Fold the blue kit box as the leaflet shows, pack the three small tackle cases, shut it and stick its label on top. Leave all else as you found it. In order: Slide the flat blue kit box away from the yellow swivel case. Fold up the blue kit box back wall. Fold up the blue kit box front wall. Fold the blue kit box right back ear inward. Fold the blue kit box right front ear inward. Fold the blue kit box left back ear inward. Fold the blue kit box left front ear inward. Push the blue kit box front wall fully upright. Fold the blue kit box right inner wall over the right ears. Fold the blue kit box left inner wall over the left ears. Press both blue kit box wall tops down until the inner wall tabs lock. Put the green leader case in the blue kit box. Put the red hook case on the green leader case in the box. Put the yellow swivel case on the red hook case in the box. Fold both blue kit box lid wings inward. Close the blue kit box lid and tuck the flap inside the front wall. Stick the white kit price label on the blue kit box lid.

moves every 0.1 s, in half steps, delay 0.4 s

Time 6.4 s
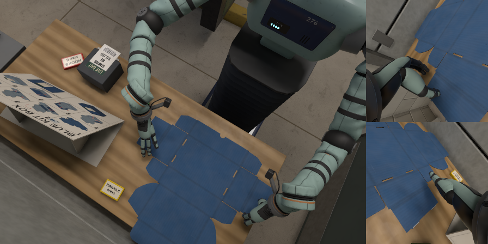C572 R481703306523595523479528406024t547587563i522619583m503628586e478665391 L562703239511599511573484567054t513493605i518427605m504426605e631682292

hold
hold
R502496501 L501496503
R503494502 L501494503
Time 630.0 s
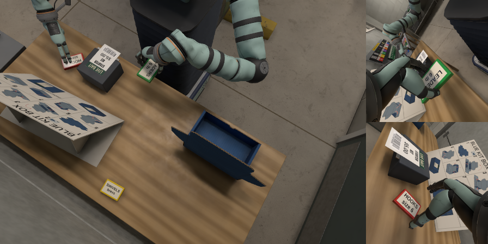C572 R397696383488599495535500406081t513489603i518589604m504590606e384679473 L479681357492599488584500446050t513491604i518429605m503429605e564671351

hold
hold
hold
hold
Lt499480497
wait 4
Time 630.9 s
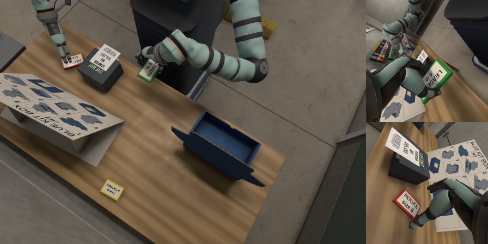C572 R397696383488599495535500406081t513489603i518589604m504590606e384679473 L479681357492599488584500446050t514491605i517429605m503429605e564671351

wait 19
Lt499480497m501507499
hold
hold
hold
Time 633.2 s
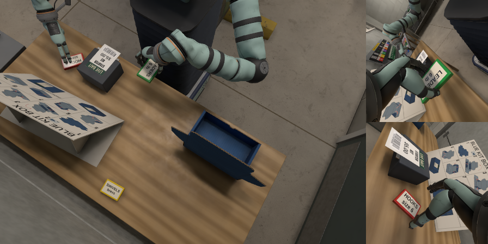C572 R397696383488599495535500406081t513489603i518589604m504590606e384679473 L479681357492599488584500446050t513491604i517429605m503429605e564671351

hold
hold
hold
Lt502480497
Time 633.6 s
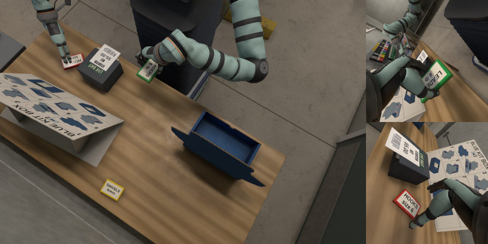C572 R397696383488599495535500406081t513489603i518589604m504590606e384679473 L479681357492599488584500446050t511491604i518429605m504428605e564671351

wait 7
Lt503480497
hold
hold
hold
hold
hold
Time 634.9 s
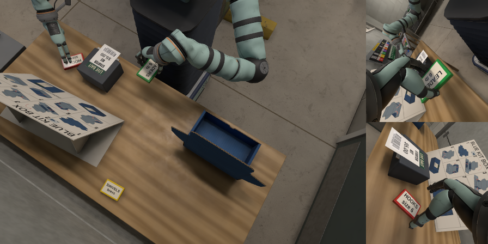C572 R397696383488599495535500406081t513489603i518589604m504590606e384679473 L479681357492599488584500446050t512491604i518429605m504428605e564671351

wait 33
Lt500480497
hold
hold
hold
hold
hold
